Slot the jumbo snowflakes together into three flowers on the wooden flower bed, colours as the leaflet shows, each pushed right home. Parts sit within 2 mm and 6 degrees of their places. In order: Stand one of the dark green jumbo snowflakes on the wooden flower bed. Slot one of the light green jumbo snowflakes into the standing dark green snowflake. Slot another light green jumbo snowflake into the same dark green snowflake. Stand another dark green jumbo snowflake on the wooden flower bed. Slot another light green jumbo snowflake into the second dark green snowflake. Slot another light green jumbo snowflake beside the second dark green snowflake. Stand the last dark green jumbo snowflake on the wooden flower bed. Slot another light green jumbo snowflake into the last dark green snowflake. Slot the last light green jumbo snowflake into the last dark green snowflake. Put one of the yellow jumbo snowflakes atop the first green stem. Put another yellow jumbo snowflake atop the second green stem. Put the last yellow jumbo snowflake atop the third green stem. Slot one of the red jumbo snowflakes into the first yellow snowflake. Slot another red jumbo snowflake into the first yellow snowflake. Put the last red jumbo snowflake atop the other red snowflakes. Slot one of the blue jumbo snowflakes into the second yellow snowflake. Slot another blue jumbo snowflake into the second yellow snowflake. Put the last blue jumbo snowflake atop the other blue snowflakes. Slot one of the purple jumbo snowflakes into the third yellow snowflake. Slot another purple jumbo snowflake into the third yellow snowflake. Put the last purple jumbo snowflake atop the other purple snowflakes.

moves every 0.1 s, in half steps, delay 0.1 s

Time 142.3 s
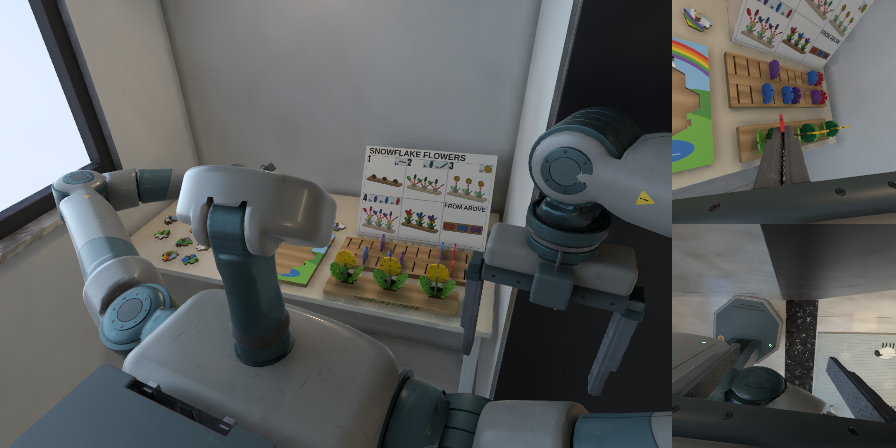C533 R551610336500600500590500456128e608557274 L482667499573567512568430477004e360608453

L516532482
L518524488
L514514493
L507506494
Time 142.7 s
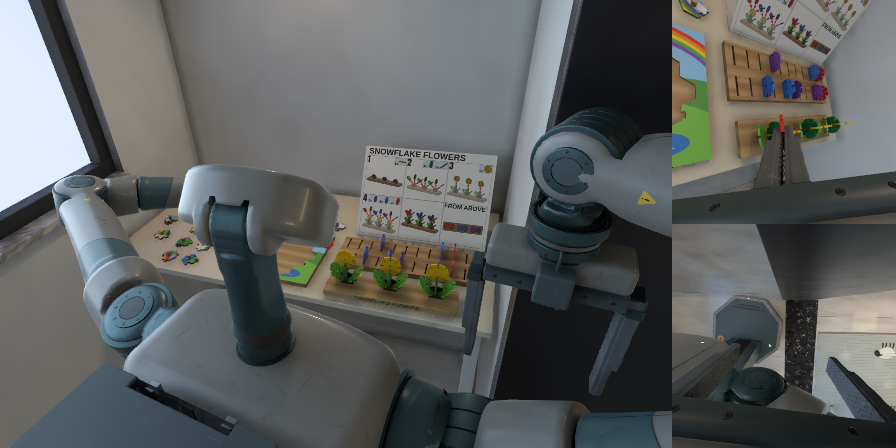C533 R552610336500600500590500456128e608557274 L484672496574566511567429478004e359611453

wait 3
L501498498
hold
L503498499
hold
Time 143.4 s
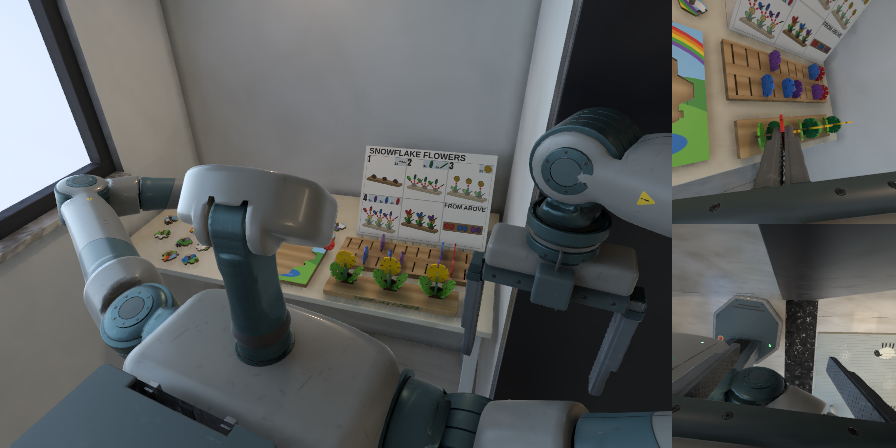C533 R552610336500600500590500456128e607557274 L485673496574566511567429478004e359611453

hold
L501498498
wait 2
L507504494
L514510491
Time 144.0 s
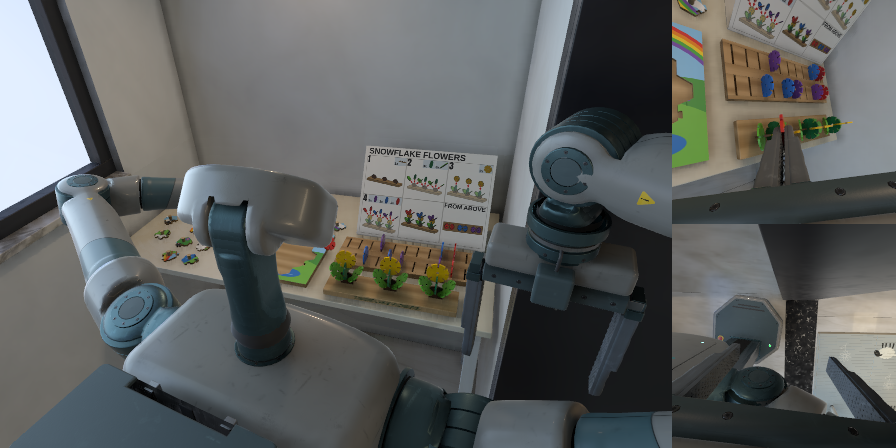C533 R552610336500600500590500456128e607557274 L485673496574566511567429478004e360611453

L520516488
L523520490
L523522490
L521522489
